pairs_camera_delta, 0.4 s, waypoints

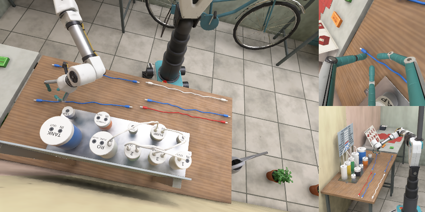R -524 -71 848, -75 18 63, 65 36 67, 29, tips 0 -21 200, 18 10 200, -18 10 200. Base. Camera 909, 13 -38 -92

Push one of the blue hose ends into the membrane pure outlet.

position x=-81 y=+10 z=+29 rotation rx=+1.0 ry=-8.0 rz=-2.0 grip=-1 thumb thumb_x=+0 thumb_y=+0 thumb_z=+0 index index_x=+0 index_y=+0 index_z=+0 middle middle_x=+0 middle_y=+0 middle_z=+0
